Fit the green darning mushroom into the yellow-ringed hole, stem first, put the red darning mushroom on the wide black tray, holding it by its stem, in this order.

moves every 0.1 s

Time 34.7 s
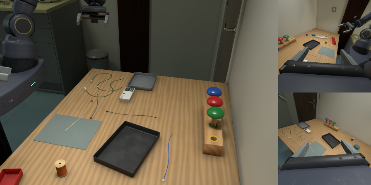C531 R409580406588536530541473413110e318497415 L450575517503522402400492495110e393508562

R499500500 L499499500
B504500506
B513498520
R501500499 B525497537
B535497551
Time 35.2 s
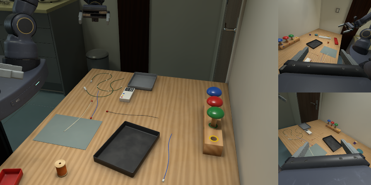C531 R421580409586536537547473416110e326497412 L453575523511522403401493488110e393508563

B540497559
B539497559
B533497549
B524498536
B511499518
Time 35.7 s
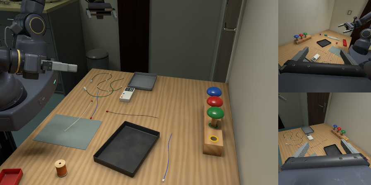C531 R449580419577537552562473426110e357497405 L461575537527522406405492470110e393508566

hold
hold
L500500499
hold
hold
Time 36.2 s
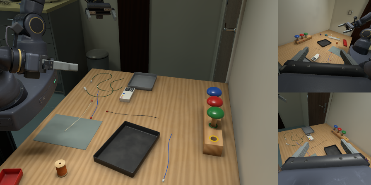C531 R449580419577536552562473426110e358497405 L460575537528522406405492470110e393508566

hold
hold
R504502499
R510505499501501500494
R519510499502502500500
R528514500502503500486
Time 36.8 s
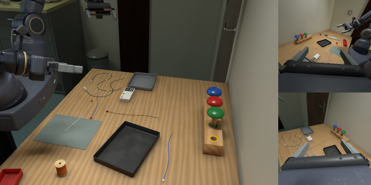C531 R453582419578536551561474425110e365497399 L460575537528522406405492470110e393508566

R537519499503505500500
R544523499503506500479
R547525499503506500500
R547525499503506500489
R547525499503506500500
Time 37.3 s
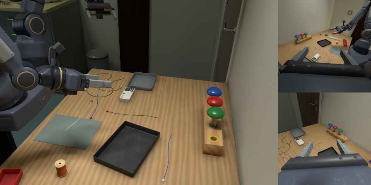C531 R477595419583533545553479418081e399504382 L460575537528522407405492470110e393508566

R548525499504506499493
R548525499504506499500
R547524498503506500493
R548524498503506500500
R547523499504506500492
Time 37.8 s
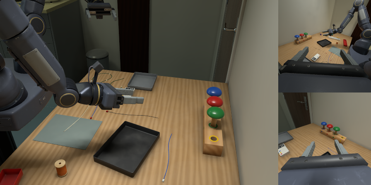C531 R504609419587531539545485412067e426519379 L460575537528522406405492470110e393508566

R548524499504506500500
R548524499503506499494
R548524498503507499500
R548523498504507500497
R549521498505507500500
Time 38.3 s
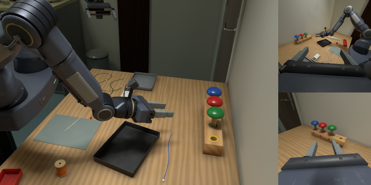C531 R531623419591528531535491407050e445537383 L460575537528522406405492470110e393508566

R548519497505508500500
R543516497505508500500e519532509
R537513498504507500500
R527509497503505500500
R518505498502504499500
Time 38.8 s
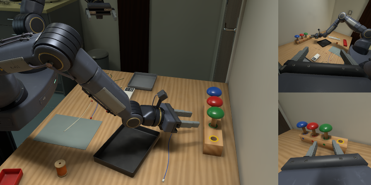C531 R553632419594527522523499403050e454553388 L460575537528522406405492470110e393508566

R510502497
R505500498
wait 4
R499499500
hold
hold
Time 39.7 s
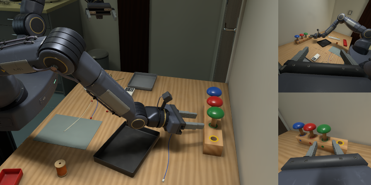C531 R556633418595526520521500402050e456556389 L460575537528522406405492470110e393508566

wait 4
R499498499
hold
hold
hold
R503500501
R508501502501501500497
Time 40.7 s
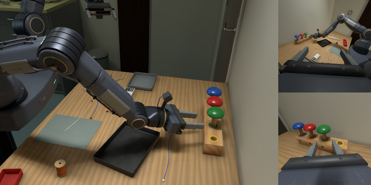C531 R556633418595526520521500402050e456556389 L460575537528522406405492470110e393508566

R517503503
R525504505
R526505505500500500489
R522505504
R517503503
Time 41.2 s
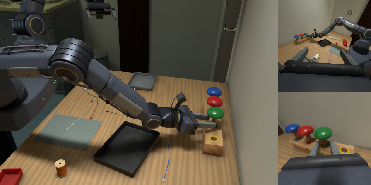C531 R569636421595526520520500402036e459565394 L460575537528522406405492470110e393508566

R512502503
R507502502
R504500500
hold
hold
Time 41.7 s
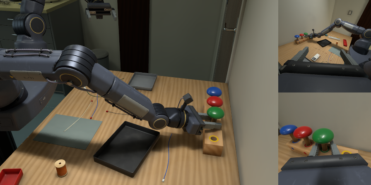C531 R573637422595526520520500402036e461569396 L460575537528522406405492470110e393508566

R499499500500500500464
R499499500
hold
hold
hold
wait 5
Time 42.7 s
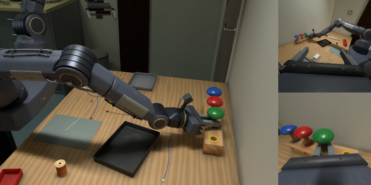C531 R573637422595526520520500402017e461569396 L460575537528522406405492470110e393508566

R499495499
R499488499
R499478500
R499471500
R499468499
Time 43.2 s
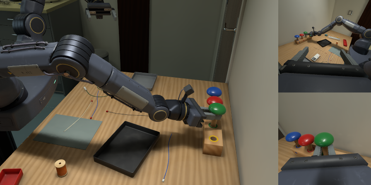C531 R573627422595526519520500402018e459562396 L460575537528522406405492470110e393508566

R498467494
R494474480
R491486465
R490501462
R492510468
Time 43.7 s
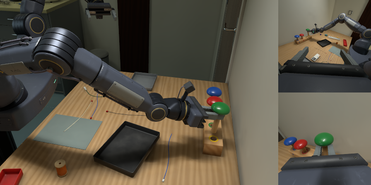C531 R569620408595526519520500402017e454555386 L460575537528522406405492470110e393508566

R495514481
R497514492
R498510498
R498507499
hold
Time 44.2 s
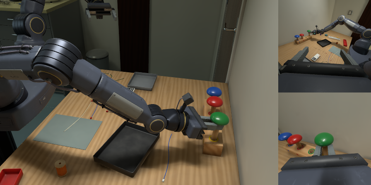C531 R569625404595526520520501402017e454560382 L460575537528522406405492470110e393508566

hold
hold
R498500499499500498500
R497501499500500497500
R497502499500500497500
R497503499500500497500
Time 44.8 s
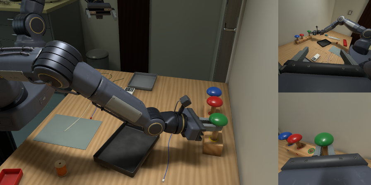C531 R568626404596522520520500402017e454561382 L460575537528522406405492470110e393508566

R498504499
R499504500
R499504500
R499503500
R499503500
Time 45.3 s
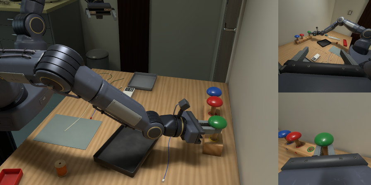C531 R568629404596521520520500402017e455564382 L460575537528522406405492470110e393508566

R499504499
R499504499
R499504500
R499504500
R499504500
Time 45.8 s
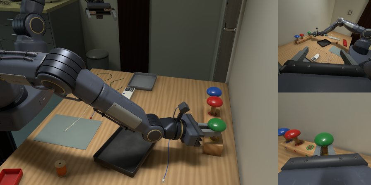C531 R568632404596521520520500402017e455566382 L460575537528522406405492470110e393508566

R499503499
R499503499
R499503499
hold
R499503500
hold
R499499500500500500500
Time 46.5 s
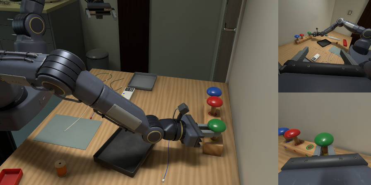C531 R568632404596520520520500402017e455567382 L460575537528522406405492470110e393508566

hold
hold
hold
R499499499500500500519
hold
hold
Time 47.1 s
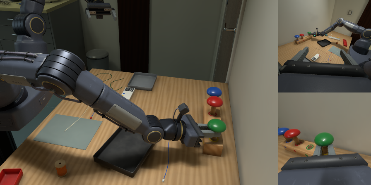C531 R568632404596520520520500402025e455567382 L460575537528522406405492470110e393508566

hold
R499499500
hold
hold
R495500500
R490500498500500500507
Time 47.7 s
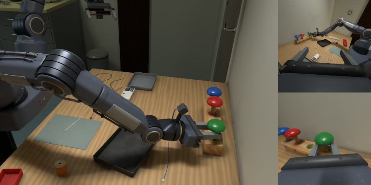C531 R567633404596521520520500402036e455566382 L460575537528522406405492470110e393508566

R480496495
R471491494500500500509
R466489502500500501500
R467488515499500502511
R480490533499500503500
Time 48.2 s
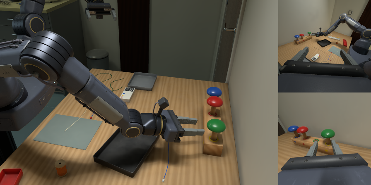C531 R553629405596522519520499402047e450554378 L460575537528522406405492470110e393508566

R495493546499500504500
R502496541500500504500
R502497525500500503500
R502499514
R502498513500500501503
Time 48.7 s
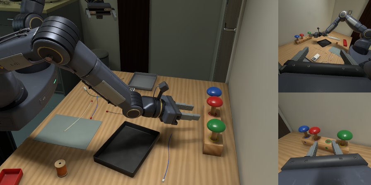C531 R553627423594528519520500402047e453549389 L460575537528522406405492470110e393508566

R501499513499500502500
R501500514
R500504515500500502500e508491537
R502502514500500502500e509483568
R510498515499500503500e506487584
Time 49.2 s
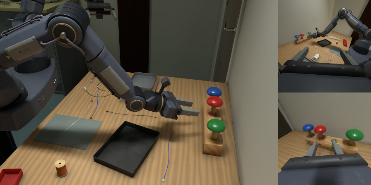C531 R553628430593531519520500402050e457544407 L460575537528522406405492470110e393508566

R517500516499501505500e503500566
R519502515499501506500e502507537
R515505508499501505500
R511505504499501504500
R506503502
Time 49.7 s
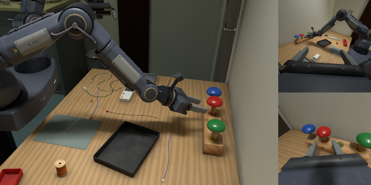C531 R563630436590541517519500402050e458547425 L460575537528522406405492470110e393508566

R502501501500500501500
hold
hold
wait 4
R503501499
R507503500500500500495
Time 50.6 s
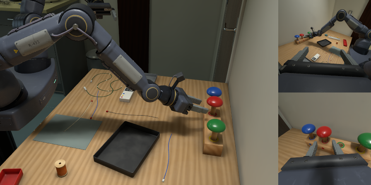C531 R564631437589541517519500402050e459548425 L460575537528522406405492470110e393508566

R514506502
R520508504500500499486
R520509504
R517508502
R514505502
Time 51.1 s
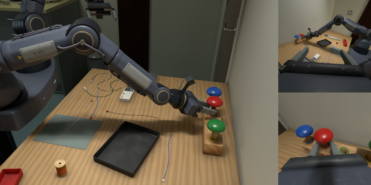C531 R572635438590541517519499402036e462559425 L460575537528522406405492470110e393508566

R510504502
R506502501
R503501500
hold
hold
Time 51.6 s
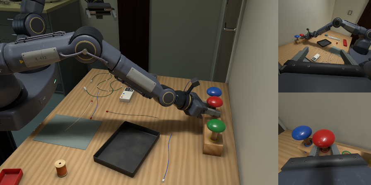C531 R577637439590541517519499402036e463564424 L460575537528522406405492470110e393508566

R499498499501500500464
hold
hold
hold
hold
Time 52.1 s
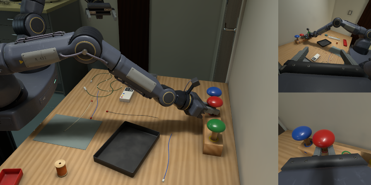C531 R577637439590541518519500402017e463564423 L460575537528522406405492470110e393508566

hold
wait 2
R498494499
R498488499
R499476499
R498467500
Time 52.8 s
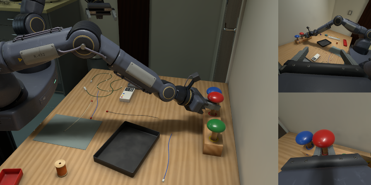C531 R577632439590541517519500402017e462560423 L460575537528522406405492470110e393508566

R495461498499499502500e492469496
R489462495499499504500e489465492
R476475489498500510500e486462480
R462490484497500515500
R455500481496499518500
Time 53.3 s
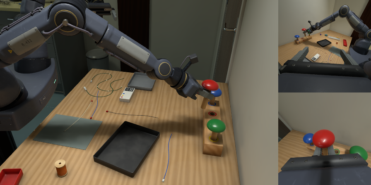C531 R567617435583553516519500402017e455540416 L460575537528522406405492470110e393508566

R454506482496498519500
R454507482496498519500
R454507482496499519500
R453507481496499520500e485490474
R453508482496499520500
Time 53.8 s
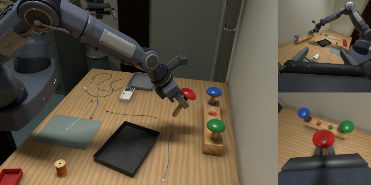C531 R540621424556582512522499402017e446530396 L460575537528522406405492470110e393508566

R453508482496498520500
R454507481496499519500
R453507481496499519500
R454506482496499519500
R453506481496499520500
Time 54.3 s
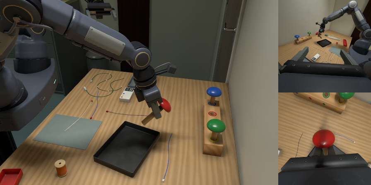C531 R516624413525597505524498403017e439526388 L460575537528522406405492470110e393508566

R453507481496499520500
R457512483496499519500
R462518485496499519500e507507501
R470524489496499518500
R480526493497499515500
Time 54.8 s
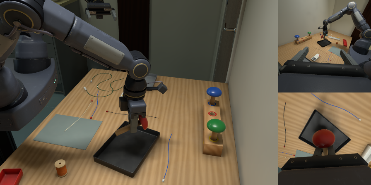C531 R496634406490599497526500404017e440528387 L460575537528522406405492470110e393508566

R489524496498500511500
R494519498498500507500
R497512499
R499505499500500501500
R499501500500500501500
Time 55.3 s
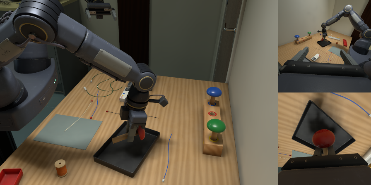C531 R494641405481598495527500404017e446535388 L460575537528522406405492470110e393508566

R499500500
hold
hold
R499503500
R499507500
R500513499
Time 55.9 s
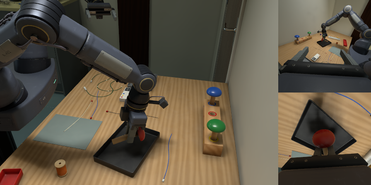C531 R494643405480598495527500404017e447537389 L460575537528522406405492470110e393508566

R500516499
R499515500
R499511500500500499500
R499507500
R499503500
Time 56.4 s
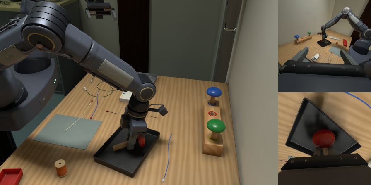C531 R494650405481598495527500404017e449541389 L460575537528522406405492470110e393508566

hold
hold
R499500500500500500519
hold
hold
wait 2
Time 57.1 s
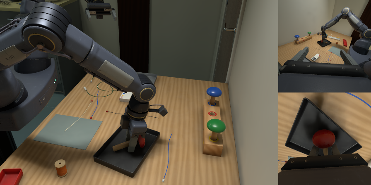C531 R494651405481598495527500404036e450541389 L460575537528522406405492470110e393508566

hold
R500498500500500500503
R500494500
R500489500500500500510
R500480500
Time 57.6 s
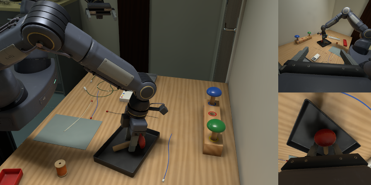C531 R494649405481598495527500404045e449540389 L460575537528522406405492470110e393508566

R499471500500500499506
R495463500500500494500
R490460499499500490500
R485461499498500486500e463456500
R482466500498500484500
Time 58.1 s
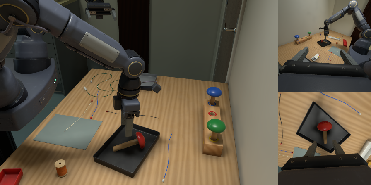C531 R492632405491599493526496404055e436523387 L460575537528522406405492470110e393508566

R483472500498500486500
R487478500499500489500
R491484500500500492500
R494490499500500495500
R496494499
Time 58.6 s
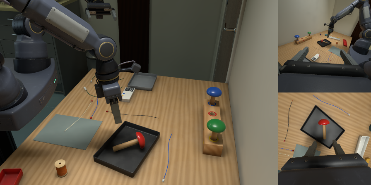C531 R484619405514599491525488404055e420510388 L460575537528522406405492470110e393508566

R498497500499500499500
hold
R499499499
hold
hold
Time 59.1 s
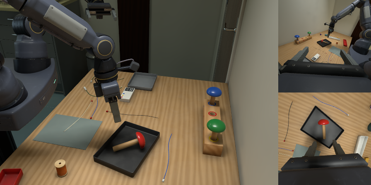C531 R484618405515598490524487404055e420510388 L460575537528522406405492470110e393508566

hold
hold
hold
hold
hold
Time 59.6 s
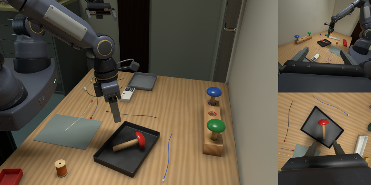C531 R484618405515598490524487404055e420510388 L460575537528522406405492470110e393508566

hold
hold
hold
hold
hold
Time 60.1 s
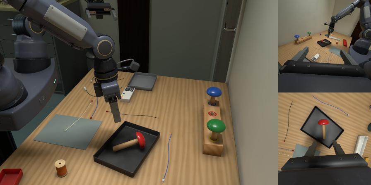C531 R484618405515598490524487404055e420510388 L460575537528522406405492470110e393508566

done
